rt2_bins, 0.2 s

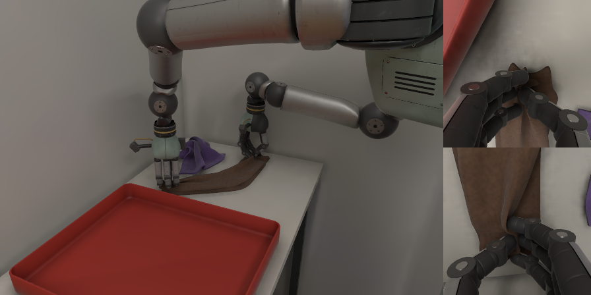R 584 -107 831, 4 1 -100, 93 37 4, 0, tips 0 -10 144, 23 -1 145, 0 8 148, -23 -3 144. L 614 210 831, -3 2 -100, 81 -59 -4, 0, tips 0 11 144, 23 3 144, 0 -7 147, -23 1 144. Base. Camera -138 696 1357, 66 -61 -43, -68 -74 0

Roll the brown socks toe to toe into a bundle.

0 128 128 127 128 128 128 255 128 128 128 128 128 128 128 128 128 128 128 128 129 128 128 128 128 128 255 128 128 128 128 128 128 128 128 128 128 128 128 128 128 128
